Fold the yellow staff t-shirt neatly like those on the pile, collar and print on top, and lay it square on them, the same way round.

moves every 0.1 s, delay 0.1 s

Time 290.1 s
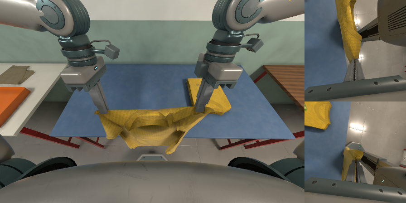C556 R542583297501596472501472404005e623497307 L456585296499596472501472404004e373507308 E500556

R500524528505500500500 L499525527505500500500
R500521527504500500500 L499521526505500500500
R500518525504500500500 L500518525
R500515523 L500515523504500500500
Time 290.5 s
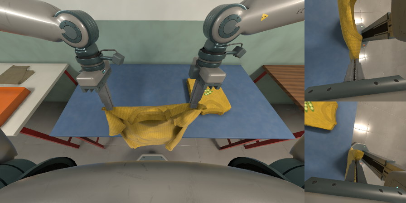C556 R541591307501597477501477403005e622502311 L456594305499597477500477403004e374511311 E500556

R500512521503500500500e497507507 L500513521
R500510519503500500500 L500511518503500500500
R501509517503500500500 L500509516503500500500
R500508516 L500507516
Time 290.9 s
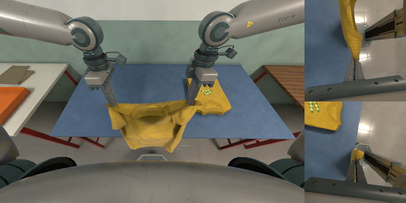C556 R541596314500598480501480402005e621505313 L456599312500598480500480402004e374515313 E500556

R500506515502500500500 L500506514502500500500
R500504510 L500504510
L500502505
R500500501501500500500
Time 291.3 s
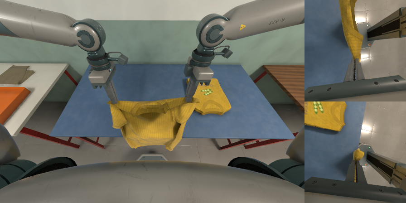C556 R541598319500598482501482402005e620507315 L456601318500598482500482402004e375516315 E500556

L500499499501500500500
hold
hold
hold
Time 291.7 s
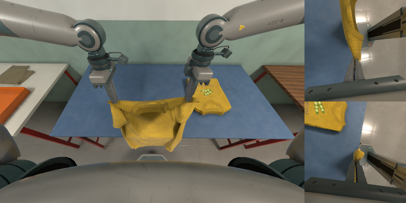C556 R541599320500598482501482402005e620507315 L456601318500598482500482402004e375517315 E500556

hold
R500499500 L500499500
hold
hold
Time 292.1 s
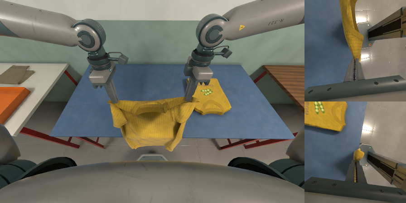C556 R541599320500598482501482402005e620507315 L456601318500598483500483402004e375517315 E500556

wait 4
R500502502 L500502502
R500506506501500500500 L500505506
R500509510 L500509509501500500500
R500511512502500500500 L500511512
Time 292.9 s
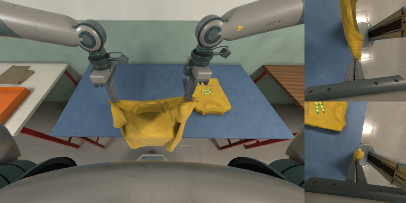C556 R541600322500599483501483401005e620507316 L456602320500598483500483402004e375517315 E500556

R500513515 L500513514502500500500e503506505
R500515517502500500500 L500514517e504507506
R500518521503500500500 L500517520503500500500e504509507
R501521524 L500520523503499500500e505512508
